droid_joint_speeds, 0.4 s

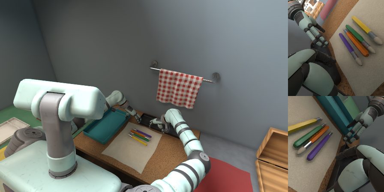R joints 74 41 -53 72 112 -71 -29, 622 -87 847, 14 -1 -99, 14 99 1, 81, tips 14 -10 103, 18 87 105, 3 83 106. L joints 66 28 -25 65 102 -95 -31, 629 95 847, 13 -1 -99, -6 100 -1, 81, tips 13 11 103, 17 -89 104, 3 -90 105. Torso joints 185. Base. Camera -53 -282 1559, 77 34 -55, 42 -91 4

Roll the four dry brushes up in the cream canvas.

[0.00, 0.00, 0.00, -0.01, 0.01, 0.00, -0.01, 0.13, -0.001, 0.029, 0.003, -0.001, -0.027, 0.002, 0.000, -0.017, 0.000, -0.01, 0.00, -0.01, 0.02, -0.03, 0.02, 0.01, 0.02, 0.000, -0.016, 0.002, 0.000, 0.017, 0.002, 0.000, 0.018, 0.000, 0.000, 0.000, 0.000, 0.000]
